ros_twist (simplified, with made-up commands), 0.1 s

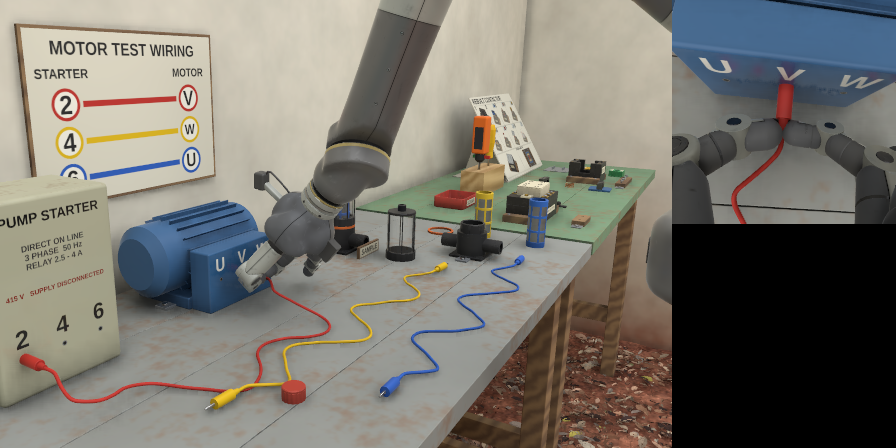R 710 146 41, 64 7 -76, 17 -98 6, 0, tips 0 -14 154, 30 110 168, 0 9 157, -30 110 168. Base. Camera 21 794 372, 62 -75 -25, -77 -64 1

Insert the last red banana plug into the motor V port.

twist: {linear: {x: -0.013, y: 0.002, z: -0.011}, angular: {x: 0.00, y: 0.00, z: 0.00}}
gripper: {position: 0.000}
thumb: {thumb_x: 0.000, thumb_y: 0.010, thumb_z: -0.006}
index: {index_x: 0.000, index_y: -0.012, index_z: 0.009}
middle: {middle_x: 0.000, middle_y: 0.000, middle_z: 0.000}
ring: {ring_x: 0.000, ring_y: 0.000, ring_z: 0.000}
cmd_vel: {linear: {x: 0.000, y: 0.000}, angular: {z: 0.00}}
